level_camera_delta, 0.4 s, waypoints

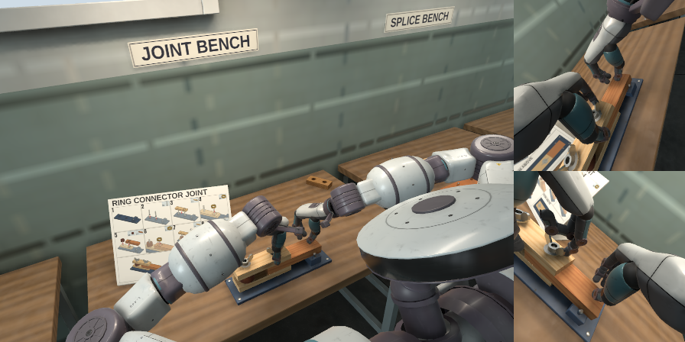R 125 747 873, -8 99 8, -66 -11 74, 14, tips 21 41 154, 33 75 155, 9 75 155. L 26 718 775, -1 100 0, -23 0 -97, 38, tips 22 -19 153, 21 -100 154, 9 -55 93. Base. Camera 1702, -3 48 88, 100 7 0

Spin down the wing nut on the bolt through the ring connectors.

R500514500501500500515t503485503i500500500m500500500 L491501466500500500499t499501500i500503501m499500500 B500500500
